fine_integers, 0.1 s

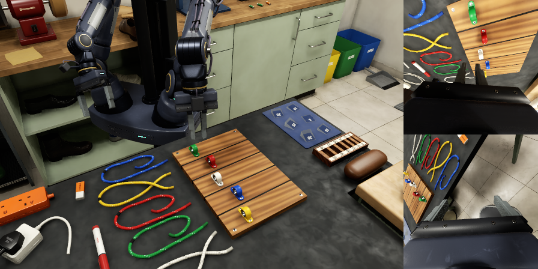R 301 -6 963, 45 43 -78, 11 -90 -43, 110. L 367 386 1013, 30 18 -94, -51 86 0, 20. Camera 979 638 1558, -72 -28 -64, -36 93 -1
30144,-557,96274,-26013,13,-6510,11000,36708,38554,101312,-7345,26941,1315,1982

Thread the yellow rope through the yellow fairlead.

29220,-250,95733,-26178,1399,-6167,11000,38184,37605,100187,-3137,27934,1867,1982
